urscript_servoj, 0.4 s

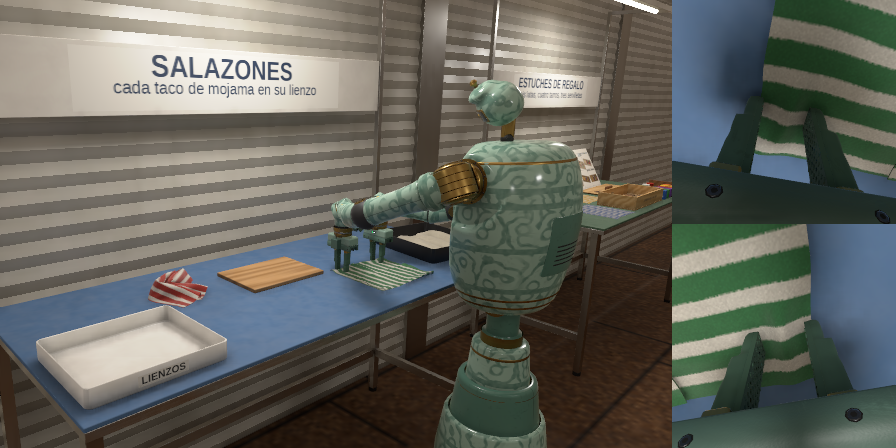R joints 56 -15 -16 39 147 112 74, 569 -48 13, 1 0 -100, 100 1 1, 32. L joints 68 11 -72 49 93 -98 -23, 576 130 13, 1 0 -100, -100 -2 -1, 32. Torso joints 403. Base. Camera -795 1474 643, 70 -67 -24, -69 -73 2
servoj([0.9769, -0.2591, -0.2854, 0.6821, 2.5702, 1.9566, 1.2971]) # right
rq_move(180) # right
servoj([1.1893, 0.1968, -1.2635, 0.8627, 1.6164, -1.7161, -0.3931]) # left
rq_move(180) # left
set_torso([0.403])
set_base([0.000, 0.000, 0.0000])

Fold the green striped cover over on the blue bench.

servoj([0.9681, -0.2582, -0.2831, 0.6858, 2.5707, 1.9527, 1.2973]) # right
rq_move(207) # right
servoj([1.1812, 0.2027, -1.2655, 0.8729, 1.6108, -1.7085, -0.3919]) # left
rq_move(208) # left
set_base([0.000, 0.000, -0.0004])
